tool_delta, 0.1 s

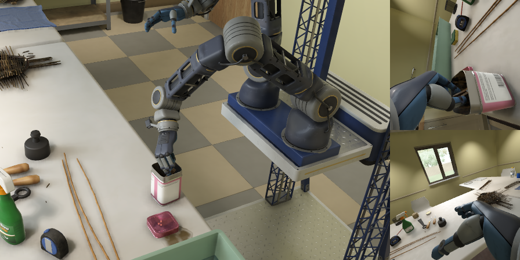R -77 657 1621, -26 42 -87, -96 -2 28, 81, tips 13 -10 103, 18 89 104, 3 90 105, -11 90 102. L -14 915 1157, 36 91 -20, 33 8 94, 3, tips 14 -28 105, 13 -50 106, 6 -37 56, -9 -35 50. Camera 1022, 4 55 83, 100 -6 0

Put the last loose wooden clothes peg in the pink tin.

R500500500500500500500 L505501513500500500497t500495498i501506498m500500500r500500500
